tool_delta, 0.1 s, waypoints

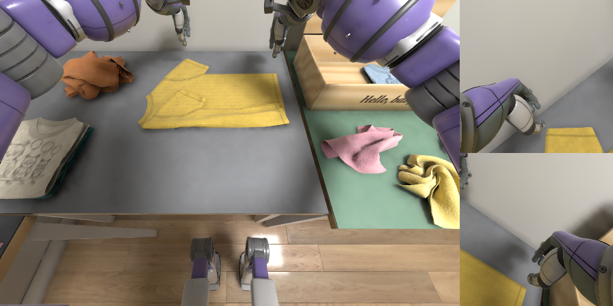R 143 277 527, 0 99 12, 0 -12 99, 25, tips 15 27 124, 21 67 125, 4 67 125, -12 67 122. L -154 277 598, 1 99 17, -9 17 -98, 25, tips 15 -27 124, 21 -68 125, 4 -68 125, -13 -67 122. Base. Head 0 62. Camera 362, 0 88 47, 100 0 0

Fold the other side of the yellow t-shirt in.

R500489509499500500494t500502500i500499500m499500500r500500500 L500507509498501506497t500499500i501500500m501500500r500500500 B500500500 E499499
